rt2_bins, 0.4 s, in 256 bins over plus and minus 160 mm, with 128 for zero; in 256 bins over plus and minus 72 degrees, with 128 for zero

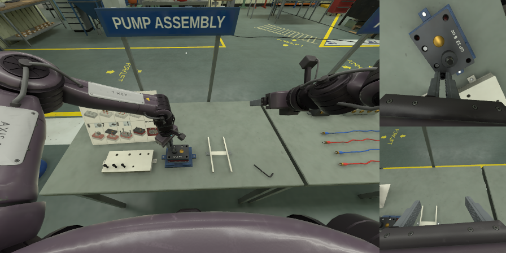R 477 -298 366, 70 6 -71, 8 -100 0, 92. L 476 90 85, 0 0 -100, -79 61 0, 11. Base. Camera 131 -5 674, 62 -2 -78, -4 -100 0

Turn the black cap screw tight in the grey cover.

0 128 128 128 128 128 128 42 128 128 128 128 128 116 196 128 128 128
